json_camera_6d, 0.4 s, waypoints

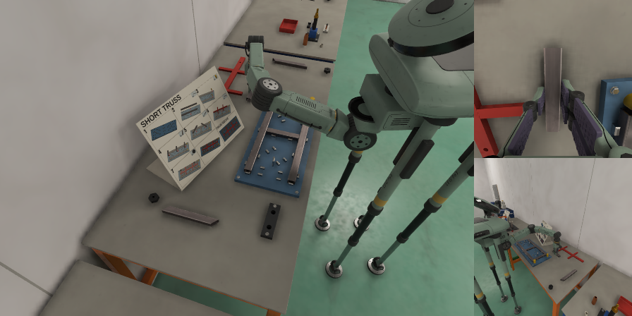R 84 -343 1481, 0 65 76, 92 29 -26, 25. Base. Camera 919, 0 -65 -76
{"arm": {"position": [0.084, -0.343, 1.481], "rotation": [0.391, -0.698, 0.601, 0.921, 0.293, -0.258], "gripper": 0.025}, "base": [0.000, 0.000, 0.000]}

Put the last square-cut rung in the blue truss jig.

{"arm": {"position": [0.084, -0.396, 1.403], "rotation": [0.359, -0.709, 0.607, 0.933, 0.269, -0.237], "gripper": 0.015}, "base": [0.000, 0.000, 0.000]}
